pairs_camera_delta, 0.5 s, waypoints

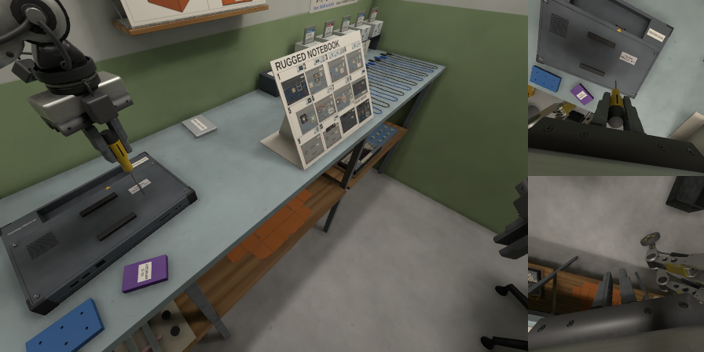R 393 111 350, 0 69 73, -29 70 -66, 13. L -271 -47 403, 0 69 72, 51 -62 60, 22. Base. Camera 1307, 0 -69 -72

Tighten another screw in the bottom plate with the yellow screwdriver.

R: position x=+0 y=+0 z=+0 rotation rx=+0.0 ry=+0.0 rz=+0.0 | L: position x=+71 y=-18 z=+31 rotation rx=+0.2 ry=-30.9 rz=-32.8 grip=-22 | base forward=+0 left=+0 turn_left=+0.0
